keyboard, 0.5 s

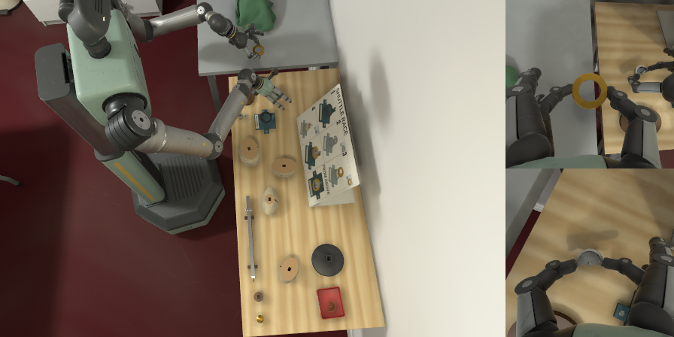R 52 1517 951, 54 81 22, 50 -10 -86, 35, tips 0 -28 129, 23 90 139, 0 25 131, -23 90 139. L -30 1417 1109, 68 73 -2, -2 0 -100, 46, tips 0 33 144, 23 -78 145, 0 -31 146, -23 -78 145. Base. Camera 1548, -3 94 35, 100 4 0

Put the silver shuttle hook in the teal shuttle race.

R> a1 r82 x15 index 0 -8 5 ring 0 -8 4 L> x14
